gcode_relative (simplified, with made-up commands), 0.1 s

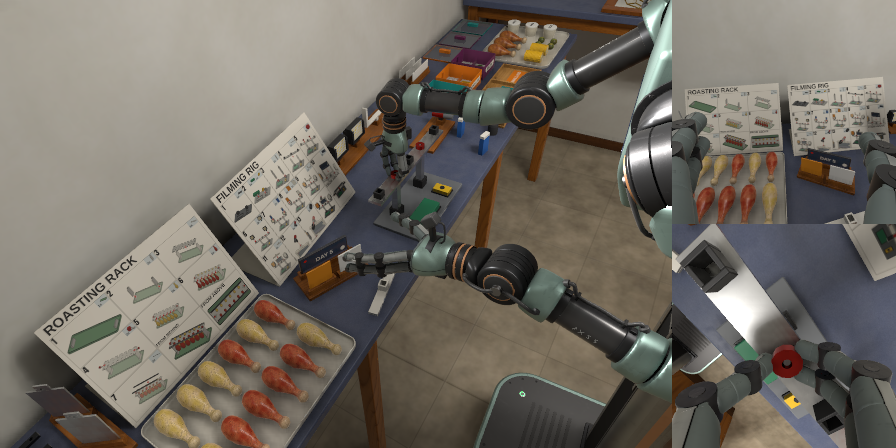R 622 -186 167, 0 0 -100, 81 -59 0, 15, tips 0 -16 144, 12 17 146, -12 15 146. L 452 238 383, 98 -7 -18, -10 -99 -11, 126, tips 0 75 145, 12 -74 147, -12 -74 147. Base. Camera 157 747 1000, 43 -58 -69, -86 -51 -11

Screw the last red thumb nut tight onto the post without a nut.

T1 G91 G1 X0.2 Y0.8 Z-0.1 A0.0 B0.0 C-11.2 S0.5
